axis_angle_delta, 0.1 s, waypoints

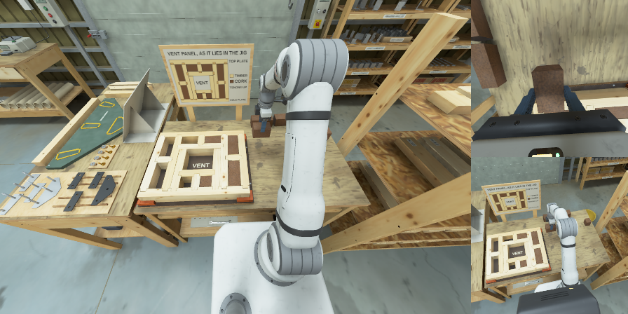R 626 -13 174, 0 0 -100, -100 0 0, 56. Base. Head -2 52. Camera -1 147 718, 62 -2 -79, -4 -100 0

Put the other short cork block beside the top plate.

position: 0.4 8.6 0.0; rotation: 0.75 -0.41 0.52 0.6; gripper: 4.5
base: 0.0 0.0 0.0
head: 0.0 -0.2
